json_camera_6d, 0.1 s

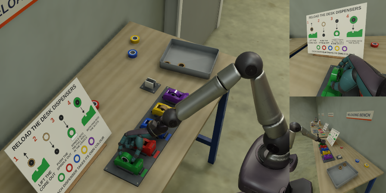R -72 233 1693, -36 93 9, -86 -36 35, 28, tips 15 16 125, 15 74 125, 7 45 63, -10 43 56, -22 42 50. Base. Camera 1440, 0 -70 -72
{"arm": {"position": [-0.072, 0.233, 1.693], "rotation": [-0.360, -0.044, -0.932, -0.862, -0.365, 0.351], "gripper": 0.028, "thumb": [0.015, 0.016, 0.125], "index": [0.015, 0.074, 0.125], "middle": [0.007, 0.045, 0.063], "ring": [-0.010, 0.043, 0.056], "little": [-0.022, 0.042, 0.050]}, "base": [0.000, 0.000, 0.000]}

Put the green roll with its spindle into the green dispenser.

{"arm": {"position": [-0.071, 0.232, 1.695], "rotation": [-0.360, -0.045, -0.932, -0.863, -0.365, 0.351], "gripper": 0.013, "thumb": [0.016, 0.030, 0.122], "index": [0.016, 0.062, 0.123], "middle": [0.007, 0.045, 0.063], "ring": [-0.011, 0.043, 0.056], "little": [-0.022, 0.042, 0.050]}, "base": [0.000, 0.000, 0.000]}
